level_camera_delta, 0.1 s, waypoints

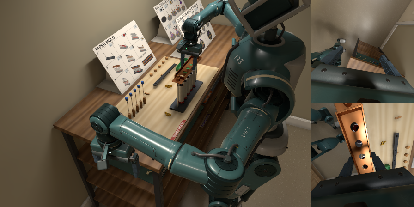R 131 679 1089, -4 100 -1, -88 -3 48, 52. L -148 634 452, 0 100 0, -95 0 31, 110. Base. Camera 1742, -4 65 76, 100 5 0

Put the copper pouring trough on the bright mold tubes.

R500504499499500499488 L501500499500501500500 B500501500
